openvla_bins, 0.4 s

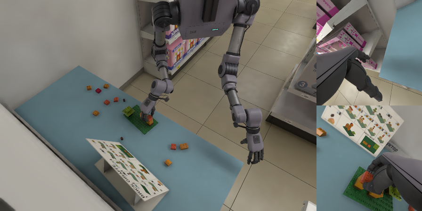R -58 76 1259, 3 64 77, -71 55 -43, 26, tips 15 27 124, 22 67 125, 5 67 125, -12 43 56, -28 40 50. L 478 253 1072, 4 61 79, -14 -78 61, 96, tips 15 12 123, 26 -105 124, 5 -106 125, -16 -106 122, -40 -102 103. Base. Camera 1121, -4 -61 -79

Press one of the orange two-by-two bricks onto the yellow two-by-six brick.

128 130 132 128 128 128 28 128 128 128 128 128 128 128 128 128 128 128 128 128 128 128 128 128 128 128 128 128 255 128 128 128 128 128 128 128 128 128 128 128 128 128 128 128 128 128 128
